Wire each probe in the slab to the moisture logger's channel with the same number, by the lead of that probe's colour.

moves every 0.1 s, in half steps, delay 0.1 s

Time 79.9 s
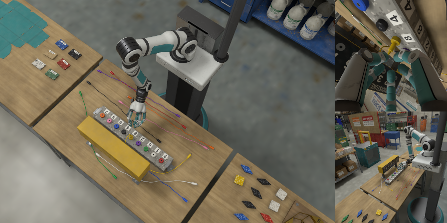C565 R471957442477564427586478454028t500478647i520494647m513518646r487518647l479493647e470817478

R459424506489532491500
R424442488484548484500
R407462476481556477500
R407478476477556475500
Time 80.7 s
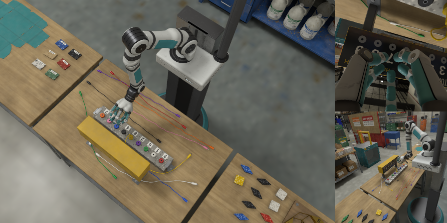C565 R443940439449558437535447423028t500478647i520494647m513518646r487518647l479493647e477802480

R441494530474554478500
R446496533474554478500
R449496535472554477500
R453496537471554478500
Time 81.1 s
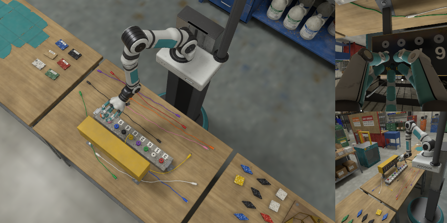C565 R430939445436557449494430429028t500478647i520494647m513518646r487518647l479493647e477802482

R456498539470554480500
R458498540469552482500
R460498541466552482500
R461498542465552484500
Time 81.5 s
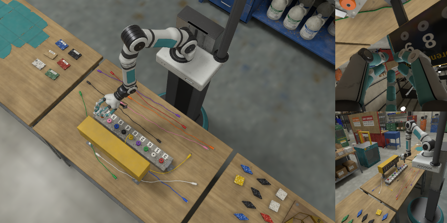C565 R420939454427558463459420456028t500478647i520494647m513518646r487518647l479493647e476802483

R463500543466554487500
R465502544465554489500
R465502544464552490500
R466504545464552490500
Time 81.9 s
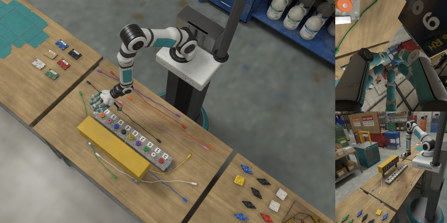C565 R411940463422558478441419498028t500478647i520494647m513518646r487518647l479493647e474803485

R468506546463552492500
R470506547462552494500
R474510548462552494500
R476512549461552496500
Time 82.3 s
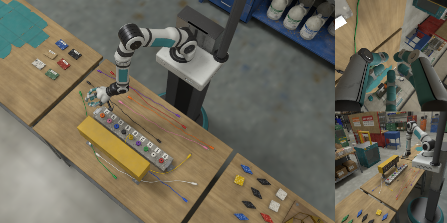C565 R404941473419558492444428542028t500478647i520494647m513518646r487518647l479493647e472804487

R480514551463552497500
R481514552464552498500
R487520553463552499500
R490522552462554501500
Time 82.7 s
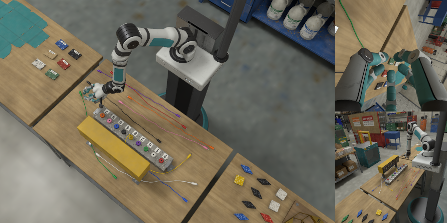C565 R399944484421561506465447577028t500478647i520494647m513518646r487518647l479493647e469807489

R494524554462554501500
R496526554464554502500
R503532555467554501500
R504532553466554503500
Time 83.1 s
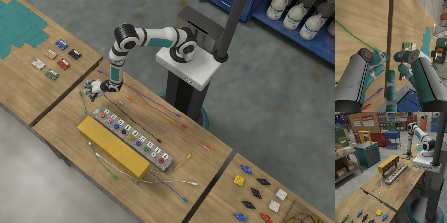C565 R398950495425564520501471596028t500478647i520494647m513518646r487518647l479493647e466811492

R507536555466554506500
R506538557468556507500
R508542558468556507500
R505544559469556510500
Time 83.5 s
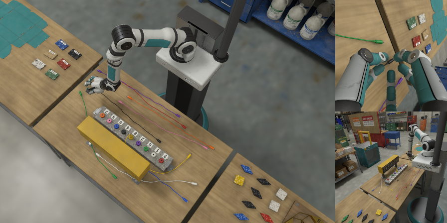C565 R399958507434568532540496591028t500478647i520494647m513518646r487518647l479493647e462816494

R504554556471556511500
R500560551473552510500
R495560536482536508500
R493552524493520505500
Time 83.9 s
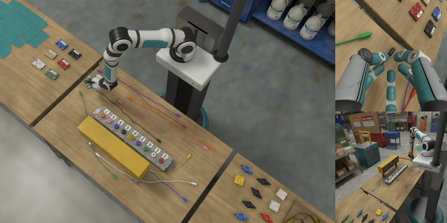C565 R399970519444572542572518567028t500478647i520494647m513518646r487518647l479493647e457826499

R496536511
R497520505
R501508503500500500500
hold
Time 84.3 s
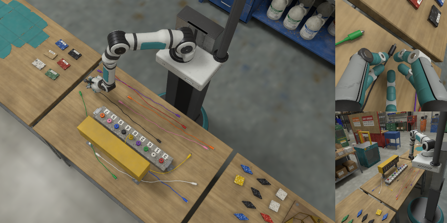C565 R398979522447572544578521559028t500478647i520494647m513518646r487518647l479493647e454834500

hold
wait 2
R503496499
R504496498
hold
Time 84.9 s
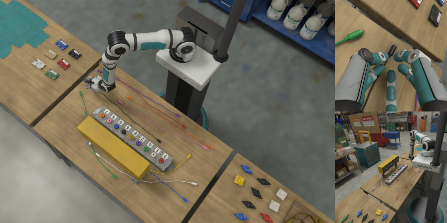C565 R398979522447572544578521559028t500478647i520494647m513518646r487518647l479493647e454835500

hold
hold
R488506512
R478514522
R475516527499502502500
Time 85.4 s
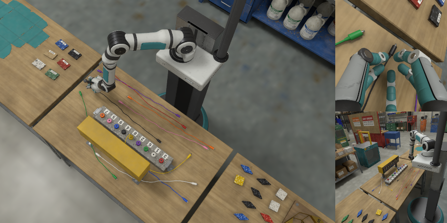C565 R397979523447572545578521559028t500478647i520494647m513518646r487518647l479493647e454835501

R476516525
R482518519
R491520511
R498516503
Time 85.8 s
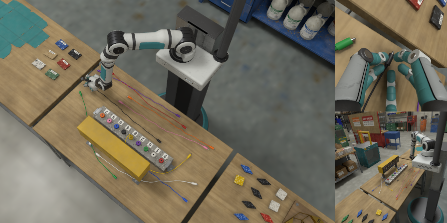C565 R392983528447572545578522558028t500478647i520494647m513518646r487518647l479493647e452840505

R502512501
R502506501
R502504501t500502500i498500500m499499500r501498500l501501500
R504504500t500505500i495501500m497496500r502496500l504502500
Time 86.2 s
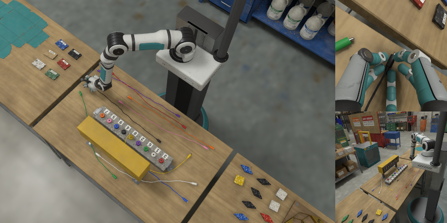C565 R391986528446572545578522558027t500478647i520494647m513518646r488517646l480493646e452843505

R505504499
R505504499t500505500i495502500m497496500r501497501l503502501
R505504499t500502500i498501500
Rt500502498i495502497m497497497r500497498l502502498
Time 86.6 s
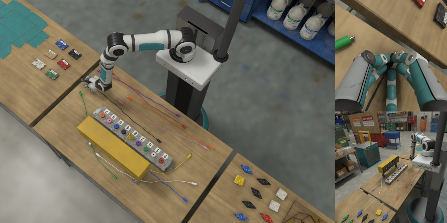C565 R391987528446572545578522558017t500483647i516495647m510514647r492513646l485494646e452844505

R502502501t500505497i492503495m495494495r502494496l505504496
R502502501t500505496i491503494m495493494r503493495l506504495
Rt500505497i493502496m496494496r503493496l506504496
R502500501t500504498
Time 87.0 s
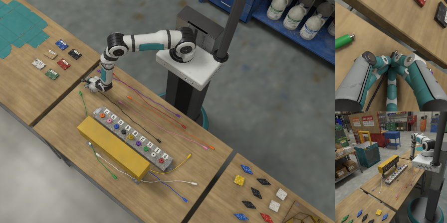C565 R392988528447572545578522558009t500487644i510497644m507510643r494511644l488494644e452845505

R502498501m497495498
R502490501
R502480501500500500500t500501500i498501499m498498499r500496499l502503499
R502472501t500503499i496502498m497496498r502494498l504504498
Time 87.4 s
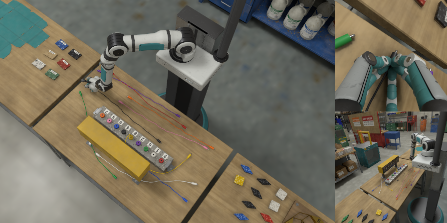C565 R392987528447572545578522558008t500488644i509497643m507509644r495511644l489494644e452844505

R503470502i495502497r502494497l505504497
R502466501t500504498
R502466501t500504498m497495497r503493496l506504497
R500470500
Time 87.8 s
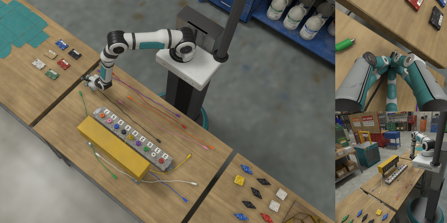C565 R392982528447572545578522558008t500488645i509497644m507509644r494511644l488494644e453838505

R503478499i495502497
hold
hold
R502498501
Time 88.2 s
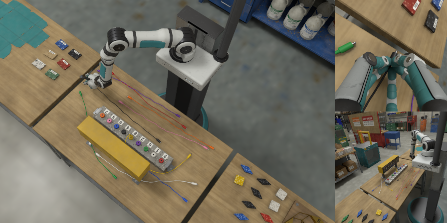C565 R392977528447572545578522558008t500488645i509497644m507509644r494511644l489494644e453834505

Rm496495497
hold
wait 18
R502466501499498502500
R501434503502494504500
